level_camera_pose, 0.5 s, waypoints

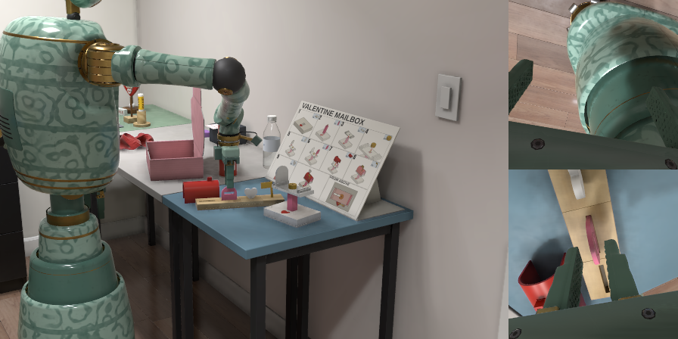R -74 630 2010, 0 100 0, 18 0 -98, 23. L -530 781 2181, 0 100 0, 55 0 -83, 110. Base. Camera 1484, 0 28 96, 100 0 0
R482658753500600500518500402023 L367695795500600500555500417110 B500500500

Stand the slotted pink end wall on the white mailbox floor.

R481663753500600500519500402023
